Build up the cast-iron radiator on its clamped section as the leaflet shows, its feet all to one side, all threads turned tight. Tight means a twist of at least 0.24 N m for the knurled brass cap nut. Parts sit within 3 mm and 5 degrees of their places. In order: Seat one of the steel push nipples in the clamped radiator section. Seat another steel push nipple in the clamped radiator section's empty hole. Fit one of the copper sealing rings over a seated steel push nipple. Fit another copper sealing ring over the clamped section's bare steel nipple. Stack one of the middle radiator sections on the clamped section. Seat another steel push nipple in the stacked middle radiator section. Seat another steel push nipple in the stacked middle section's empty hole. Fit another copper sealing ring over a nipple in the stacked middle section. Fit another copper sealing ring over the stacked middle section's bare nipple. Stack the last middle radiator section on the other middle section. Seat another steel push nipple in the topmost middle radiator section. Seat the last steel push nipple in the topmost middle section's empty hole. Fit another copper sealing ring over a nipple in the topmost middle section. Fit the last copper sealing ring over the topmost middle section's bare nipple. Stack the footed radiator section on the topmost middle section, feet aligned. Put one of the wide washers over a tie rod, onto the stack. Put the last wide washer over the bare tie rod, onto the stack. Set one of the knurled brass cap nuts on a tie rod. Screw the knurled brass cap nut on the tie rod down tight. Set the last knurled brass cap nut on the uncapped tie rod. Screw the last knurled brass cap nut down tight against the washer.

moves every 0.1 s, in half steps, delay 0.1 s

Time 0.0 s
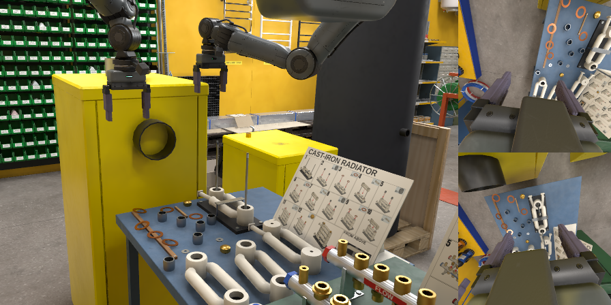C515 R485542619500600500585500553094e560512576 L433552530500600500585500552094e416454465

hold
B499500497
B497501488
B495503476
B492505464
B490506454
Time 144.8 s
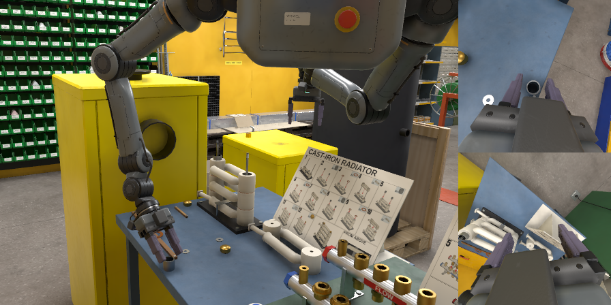C515 R571568613500600500598500482094e598539531 L466643501549574454432500427049e424514534

hold
hold
hold
L501500502501500502460
L500502500500502500460
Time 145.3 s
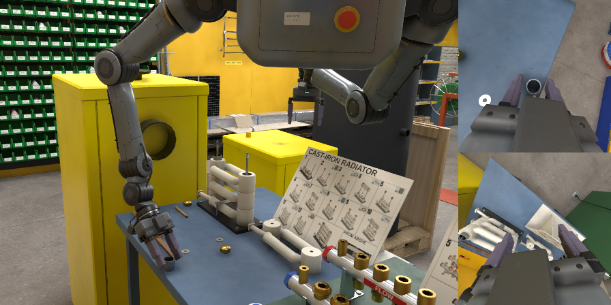C515 R571568613500600500598500482094e598539531 L466646501549574454432500427049e425517534

L500500500500500500460
hold
L500500500500500500460
L500500500500500500490
L500500500500500500490
L500500500500500500490
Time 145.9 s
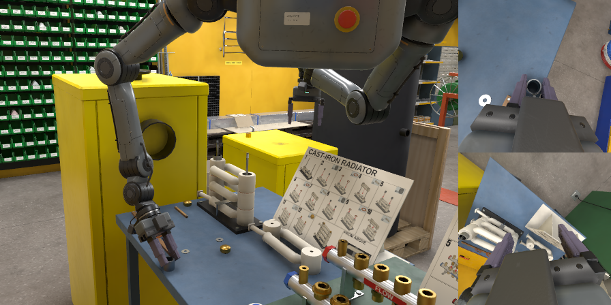C515 R571568613500600500598500482094e598539531 L466646501549574454431500427032e425517534

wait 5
L506474507
L513446515500498500500
L524434535500492500500
L540434553499488498500
L551434563499488498500e481452507
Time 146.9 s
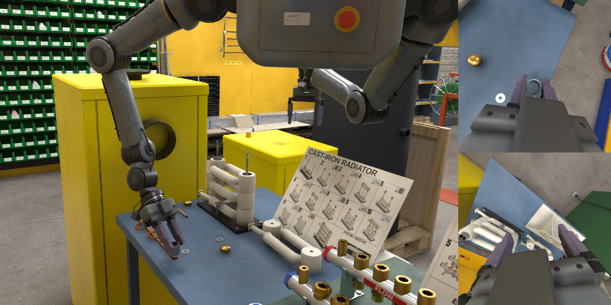C515 R571568613500600500598500482094e598539531 L470635506550575456434500424032e421508534

L551436565500486500500e486458508
L551438563498486501500
L549438563499486498500
L549436565499486498500
L549436565500488500500
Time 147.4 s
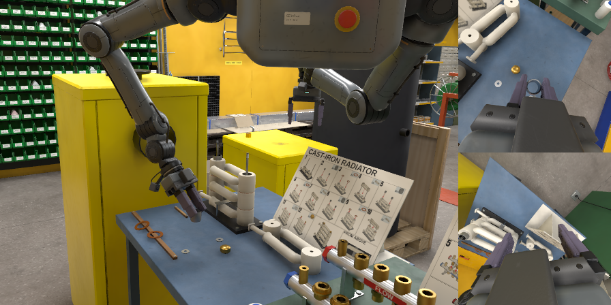C515 R571568613500600500598500482094e598539531 L484617524556574463445500417032e416497535

L551438565500488500500
L551438565499486498500
L551438565499486498500
L549438565500486500500
L549436565500486500500
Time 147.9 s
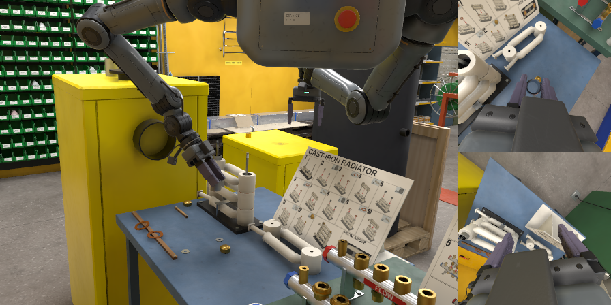C515 R571568613500600500598500482094e598539531 L498600543560574471456500410032e414491536

L549436565500486500500
L549438563500488500500
L551438565499488498500
L551438565499486498500e512488528
L548440561500486500500
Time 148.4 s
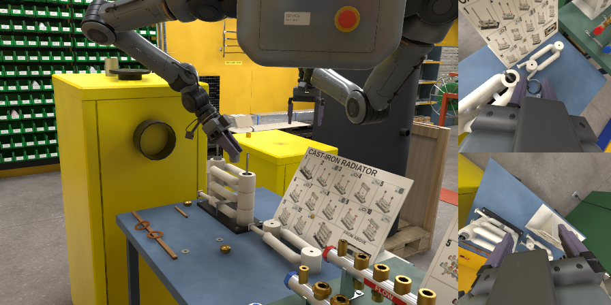C515 R571568613500600500598500482094e598539531 L512582561563574479468500405032e416488539

L540454555500488500500
L535474544499492498500
L523502529499494498500
L510526514
L503524503
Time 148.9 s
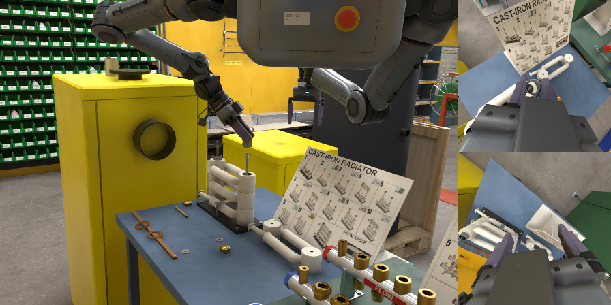C515 R571568613500600500598500482094e598539531 L521575573565574484476499403032e420488547

hold
hold
L498500501
L500504500
L501524502501500502500
L501548502
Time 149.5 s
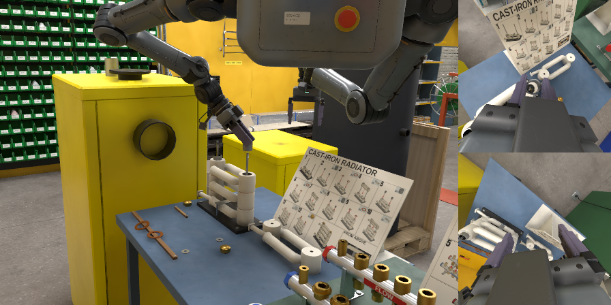C515 R571568613500600500598500482094e598539531 L521578573565574484477500403032e421489548

L502562501502498499500
L500568500
L500558500
L500542500
L500522500501500502500
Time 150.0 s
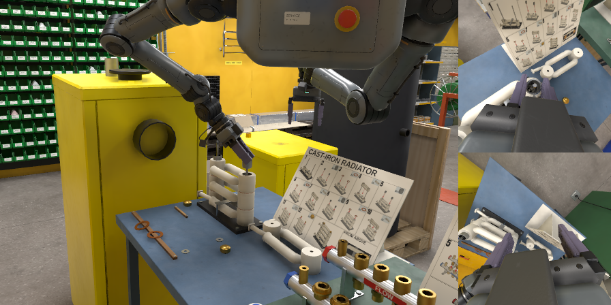C515 R571568613500600500598500482094e598539531 L522594573565574485477500403032e425497550

hold
hold
hold
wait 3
L500502500
L500504500499502498500
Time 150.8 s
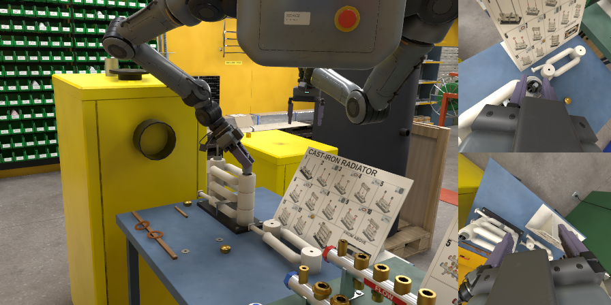C515 R571568613500600500598500482094e598539531 L522597573565575485477500403032e426498551

L500506500
L501508502
L501510502
L500510500
L500510500
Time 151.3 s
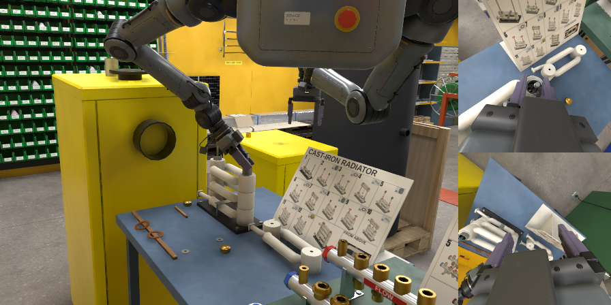C515 R571568613500600500598500482094e598539531 L522599573565574484476500403032e427499551

L500510500
L500510500
L500510500
L500508500
hold
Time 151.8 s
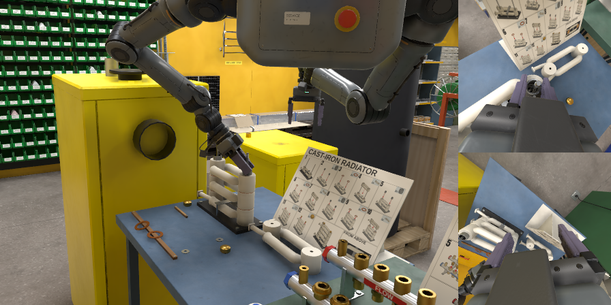C515 R571568613500600500598500482094e598539531 L522602573565574484476500403032e428501552

hold
L498500501500500500513
hold
hold
hold
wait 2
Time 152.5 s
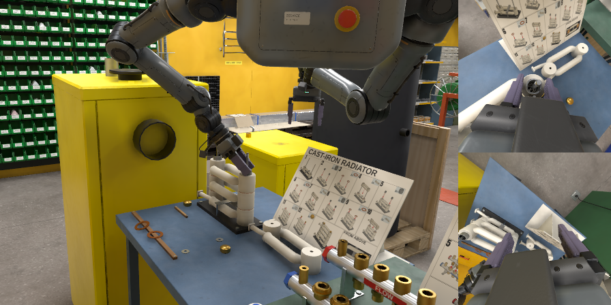C515 R571568613500600500598500482094e598539531 L522602573565574484476500403045e428501552

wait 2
L478484504e486480494
L453470509500500500521e473464485
L429480507502498499500
L417502500504498501500
L412526491506500500500
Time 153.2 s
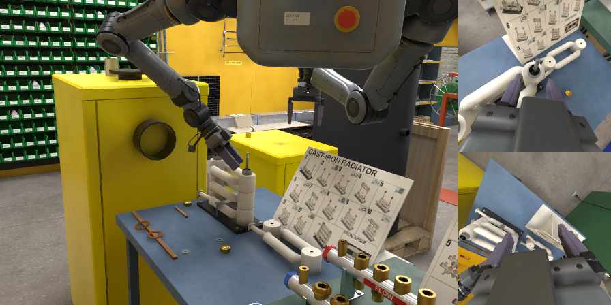C515 R571568613500600500598500482094e598539531 L510598575565574486477501403059e423495548

L411542492506500500500
L412548489507498502500
L413548487507498502500
L411548487507500502500
L412548489509500502500
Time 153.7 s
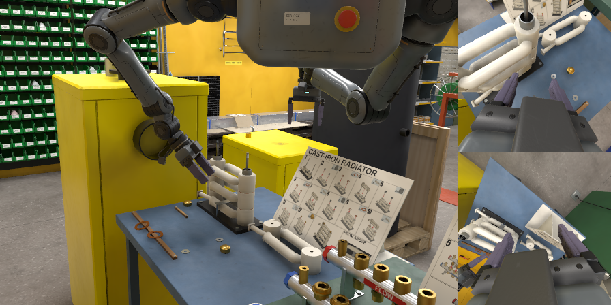C515 R571568613500600500598500482094e598539531 L485610572564576491478507403066e417494540

L412548489508498500500
L411550487506498500500
L412548489507498502500
L412548491507498502500
L412548489507498502500e511526501
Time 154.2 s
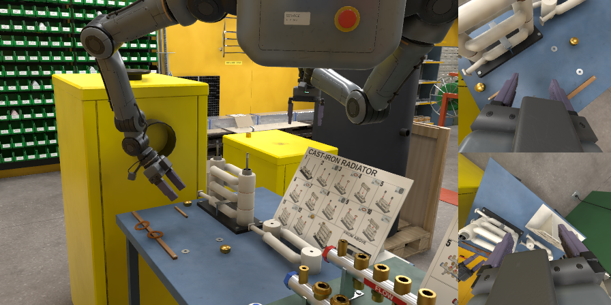C515 R571568613500600500598500482094e598539531 L460623569564577497479514403066e417497536

L414548489507498502500
L414546491509498502500
L420546489507498502500
L444546493505500503500
L470542498
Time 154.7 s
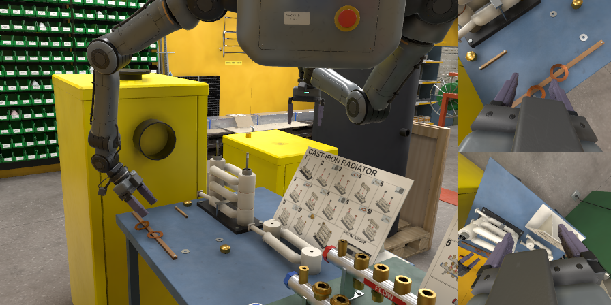C515 R571568613500600500598500482094e598539531 L437636566563578502480520404066e421508535

L489528499
hold
hold
hold
L500500500
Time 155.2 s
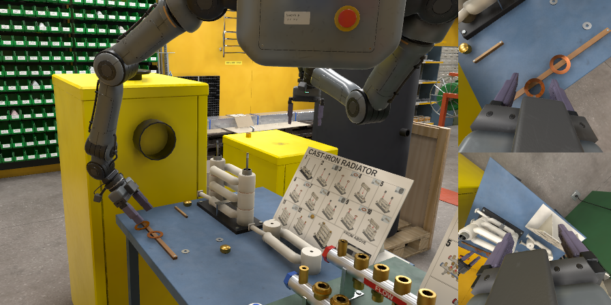C515 R571568613500600500598500482094e598539531 L435641565563578503479520404066e425516534

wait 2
L498518501
L498536501
L504536499
L502524499501498502500
L498514501
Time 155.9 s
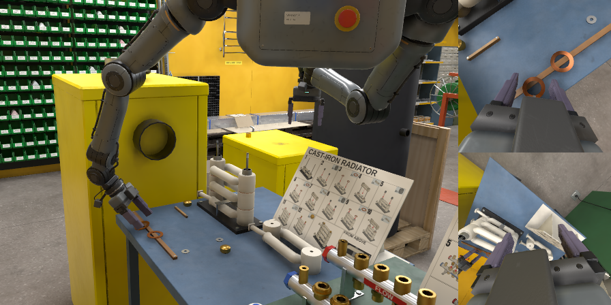C515 R571568613500600500598500482094e598539531 L435646565563578503479520404066e431524533

L498508501
L500506500
hold
hold
L502502499500500500482
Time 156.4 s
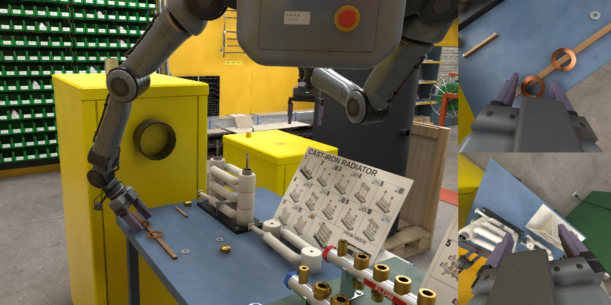C515 R571568613500600500598500482094e598539531 L435648565562578503480520404065e433526533

hold
hold
hold
hold
L498500501
hold
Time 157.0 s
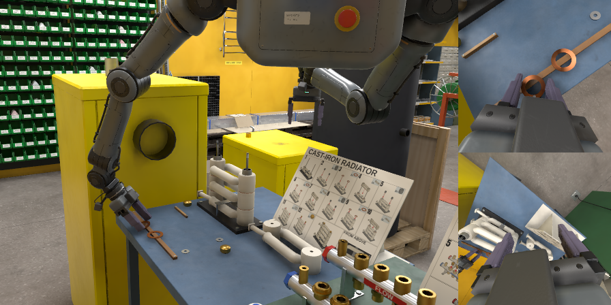C515 R571568613500600500598500482094e598539531 L435649565562578503480520404050e433527533

L500500500500500500497
L500500500500502500497
hold
hold
L505470505
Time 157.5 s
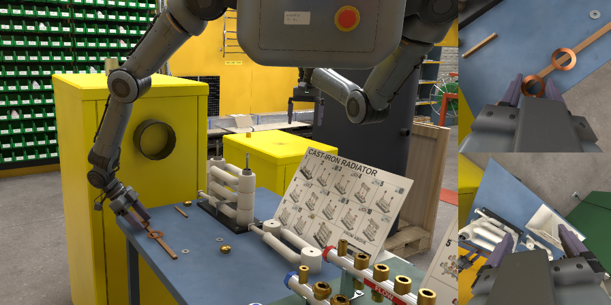C515 R571568613500600500598500482094e598539531 L435649565562578503479520404050e434527533

L514440513501500502500
L522424527499498504500
L545422535495500505500
L557422540495500505500
L555420543495500505500
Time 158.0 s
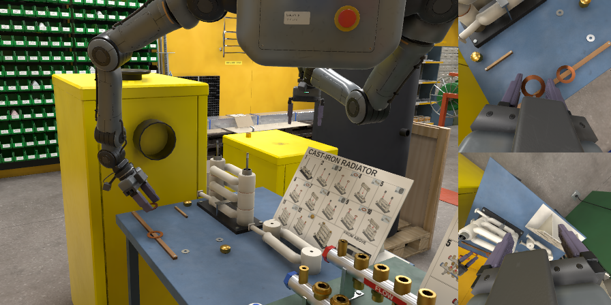C515 R571568613500600500598500482094e598539531 L443632572559581502479518404050e421506537

L554420543494500508500
L554422545496500507500
L557424547495502505500
L558426546495502505500
L560428550495500505500
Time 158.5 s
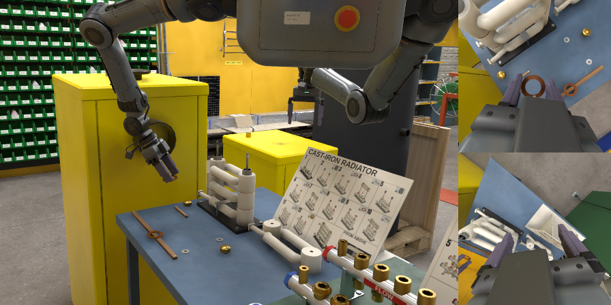C515 R571568613500600500598500482094e598539531 L458610584553585499478512403050e415490538

L561432549493500506500
L564436551493500506500e515482531
L565438555496500507500e519484540
L565440555496500507500
L569442554495500505500
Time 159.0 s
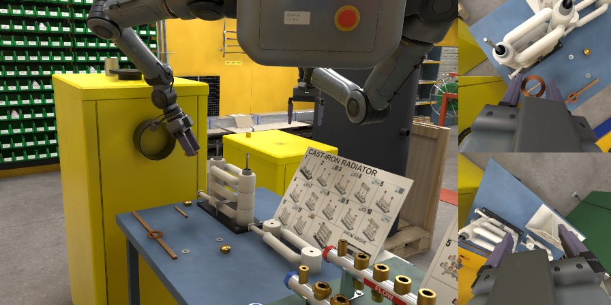C515 R571568613500600500598500482094e598538531 L475592598547588495478507403050e418484545

L569444555495500505500
L567450556496502507500
L561460549495502505500
L551476540497500505500
L532506526
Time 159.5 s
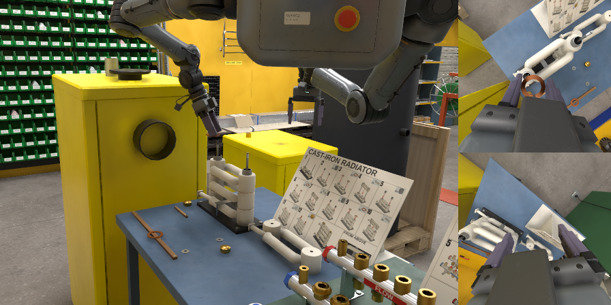C515 R571568613500600500598500482094e598539531 L493578613542590491477502403050e428483559

L516530512499500502500
L505526503
hold
hold
L500500500
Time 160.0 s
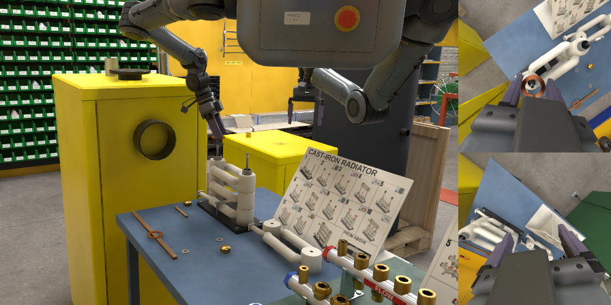C515 R571568613500600500598500482094e598539531 L496582615541591491477500403050e434485564

L500506500
L499534502
L499564502e520524513
L500572500e525528516
L501560502499500498500
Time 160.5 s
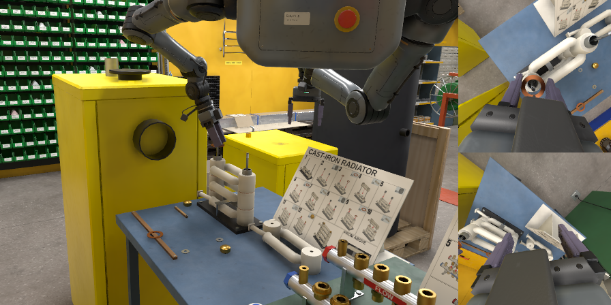C515 R571568613500600500598500482094e598539531 L496592616541591490477500403050e436488566

L500534500
hold
L498500501
hold
hold
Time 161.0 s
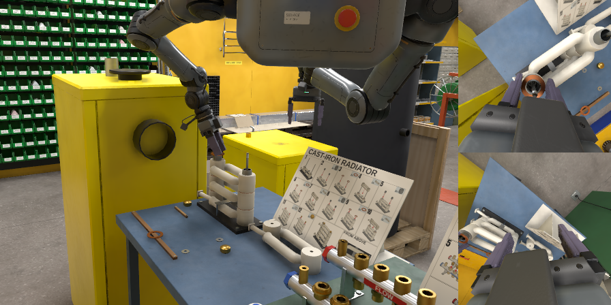C515 R571568613500600500598500482094e598538531 L496598616542590490477500403050e439492567

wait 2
L500506500501500502500
L500512500
L500516500
L500518500
L500516500
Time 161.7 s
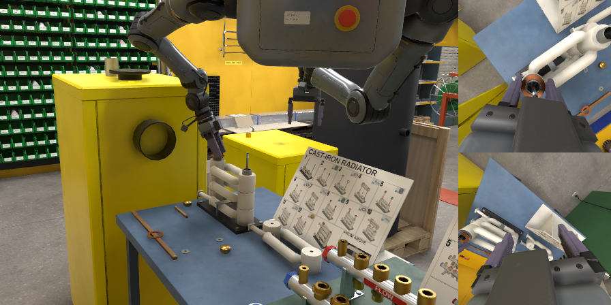C515 R571568613500600500598500482094e598538531 L496600616541591490477500403050e440493567

L502512499
hold
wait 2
L498500501500500500513
hold
hold
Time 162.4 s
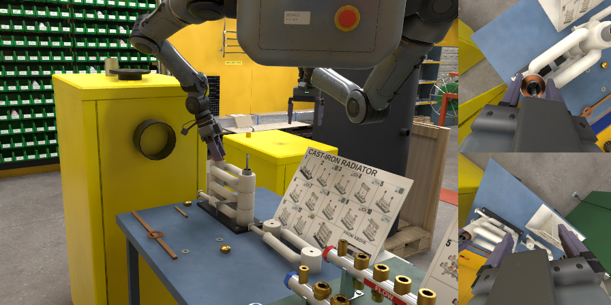C515 R571568613500600500598500482094e598538531 L496603616541591490477500403050e441495567

hold
hold
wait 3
L498470501
L494440502500500500503
L487422497
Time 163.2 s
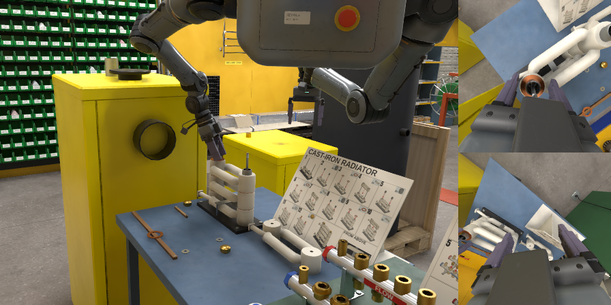C515 R571568613500600500598500482094e598538531 L496601615541591490477500403063e440493567

L482418486498502499500
L472422466497504497500
L462432446498506494500
L454460430498508492500
L450494425495508491500
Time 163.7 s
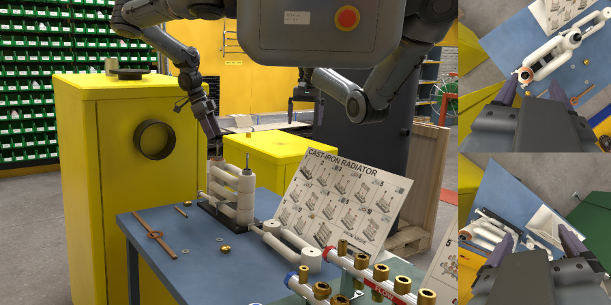C515 R571568613500600500598500482094e598538531 L489579609542590489474500403066e427483558

L453532428495508491500
L457558433495508491500e479508470
L459570435495508491500e487510477
L458572437497506490500
L458574437498506492500
